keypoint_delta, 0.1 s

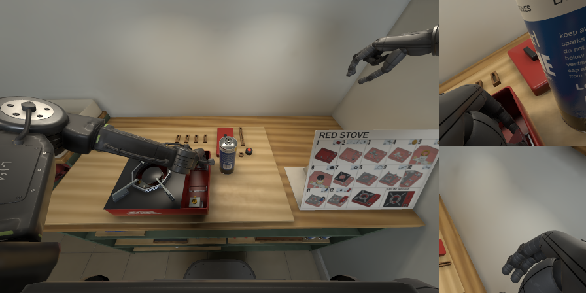R 358 159 390, -16 95 26, -51 -30 81, 20, tips 13 23 104, 20 56 106, 5 56 105, -8 34 56, -18 33 50. L -63 507 353, 23 97 1, 5 0 -100, 4, tips 13 -28 104, 13 -51 105, 6 -38 53, -9 -36 47, -19 -36 42. Base. Head 0 48. Camera 567, 0 74 67, 100 0 0

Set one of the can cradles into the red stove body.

R500500500497498504502501496t500500500m500500500r500500500l500500500 L500500500500500504501499495t501489496i502511497m500500500r500500500l500500500 B500500500
